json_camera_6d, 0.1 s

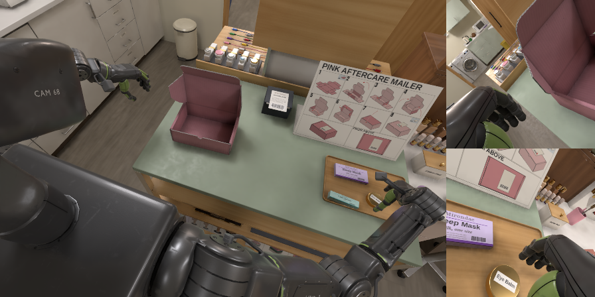R 547 174 741, -5 55 84, 72 -56 41, 81, tips 15 -2 124, 20 95 125, 4 95 125, -12 95 121, -27 94 108. L -294 -197 765, 7 43 90, -66 69 -28, 42, tips 15 -19 124, 21 -76 125, 4 -75 125, -13 -75 122, -27 -78 110. Base. Camera 1580, 5 -55 -83
{"right": {"position": [0.547, 0.174, 0.741], "rotation": [-0.691, -0.622, 0.368, 0.721, -0.561, 0.407], "gripper": 0.081, "thumb": [0.015, -0.002, 0.124], "index": [0.020, 0.095, 0.125], "middle": [0.004, 0.095, 0.125], "ring": [-0.012, 0.095, 0.121], "little": [-0.027, 0.094, 0.108]}, "left": {"position": [-0.294, -0.197, 0.765], "rotation": [0.745, 0.578, -0.332, -0.663, 0.692, -0.284], "gripper": 0.042, "thumb": [0.015, -0.019, 0.124], "index": [0.021, -0.076, 0.125], "middle": [0.004, -0.075, 0.125], "ring": [-0.013, -0.075, 0.122], "little": [-0.027, -0.078, 0.110]}, "base": [0.000, 0.000, 0.000]}

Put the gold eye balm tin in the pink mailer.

{"right": {"position": [0.546, 0.187, 0.761], "rotation": [-0.710, -0.607, 0.358, 0.703, -0.581, 0.410], "gripper": 0.081, "thumb": [0.015, -0.002, 0.124], "index": [0.020, 0.095, 0.125], "middle": [0.004, 0.094, 0.125], "ring": [-0.012, 0.095, 0.122], "little": [-0.028, 0.096, 0.106]}, "left": {"position": [-0.294, -0.197, 0.766], "rotation": [0.745, 0.578, -0.332, -0.663, 0.692, -0.285], "gripper": 0.042, "thumb": [0.015, -0.018, 0.124], "index": [0.021, -0.076, 0.125], "middle": [0.004, -0.074, 0.126], "ring": [-0.013, -0.075, 0.122], "little": [-0.027, -0.078, 0.110]}, "base": [0.000, 0.000, 0.000]}
